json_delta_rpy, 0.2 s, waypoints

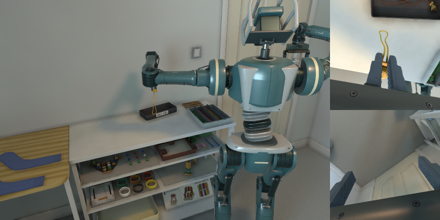R 391 -280 376, 0 0 -100, 0 100 0, 110. L 328 579 246, 1 0 -100, 44 -90 0, 11. Base. Camera -1119 322 779, 90 12 -42, 11 -99 -4

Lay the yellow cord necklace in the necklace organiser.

{"right": {"position": {"x": 0.3, "y": -0.1, "z": -0.4}}, "left": {"position": {"x": 25.9, "y": -46.1, "z": 7.0}, "rotation": {"roll": -0.1, "pitch": 0.0, "yaw": 0.0}, "grip": 0.00}, "base": {"forward": -0.1, "left": -0.1, "turn_left": 0.0}}
